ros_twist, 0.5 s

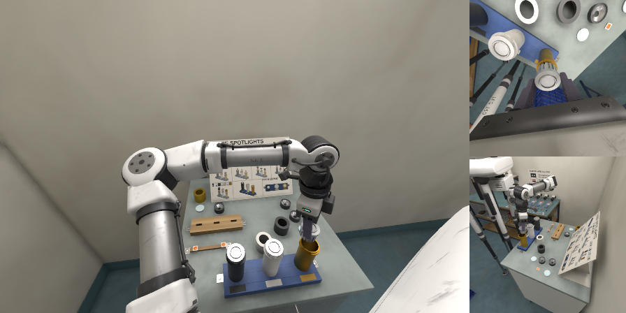R 386 -363 1097, -15 -7 -99, 39 -92 1, 48. Base. Camera 248 -44 1487, 75 -42 -51, -49 -87 0

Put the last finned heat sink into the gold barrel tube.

twist: {linear: {x: -0.024, y: -0.010, z: -0.029}, angular: {x: 0.00, y: 0.00, z: 0.00}}
gripper: {position: 0.038}
cmd_vel: {linear: {x: 0.000, y: 0.000}, angular: {z: 0.000}}
